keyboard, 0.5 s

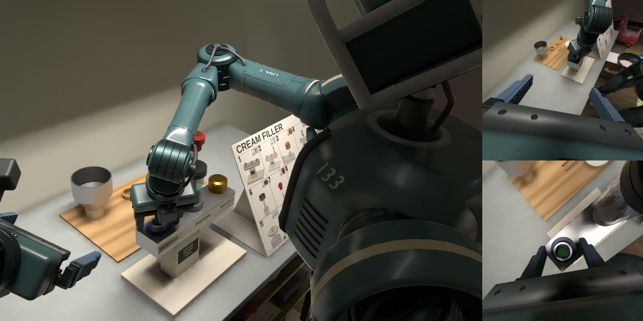R -114 565 664, -16 92 35, 92 0 40, 63. L -206 386 401, 8 56 82, 94 24 -25, 110. Base. Camera 761, 5 52 85, 100 -10 0

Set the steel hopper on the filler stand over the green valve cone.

R> a4 r21 w4
